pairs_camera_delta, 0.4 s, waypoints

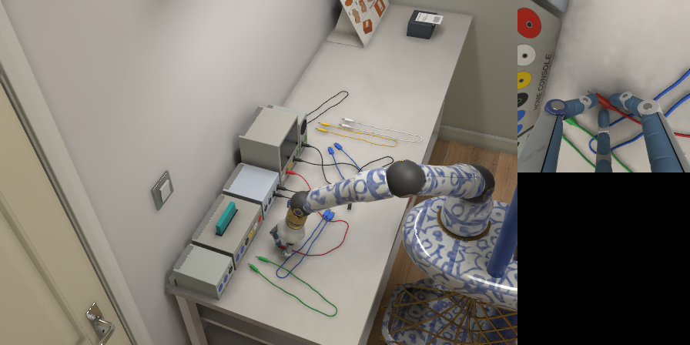R 83 238 1799, -17 59 79, 86 48 -17, 20, tips 0 -18 146, 16 9 146, -16 9 146. Base. Camera 2287, -8 -70 -71

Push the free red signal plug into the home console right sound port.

position x=-3 y=-1 z=+3 rotation rx=+0.0 ry=+0.1 rz=-0.1 grip=+1 thumb thumb_x=+0 thumb_y=+0 thumb_z=+0 index index_x=+1 index_y=+0 index_z=+0 middle middle_x=-1 middle_y=+0 middle_z=+0 | base forward=+0 left=+0 turn_left=+0.0
